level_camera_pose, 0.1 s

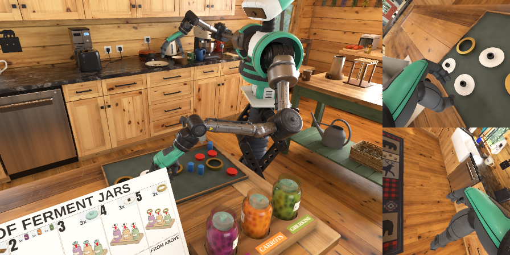R -99 275 1425, 0 100 0, -100 0 5, 96, tips 15 -12 123, 21 106 124, 4 106 125, -13 107 122, -28 104 102. L -83 536 667, 1 100 1, 97 -1 25, 31, tips 15 -25 124, 24 -71 125, 6 -71 125, -10 -40 66, -22 -39 59. Base. Camera 1547, 0 46 89, 100 -1 0
R475569606500600500400500505096t500500500i500500500m500500500r500500500l500500500 L479634417501600501597499525031t500500500i500500500m500500500r500500500l500500500 B500500500

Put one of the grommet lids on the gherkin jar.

L474641420501600501598499519033t500502500m500501500
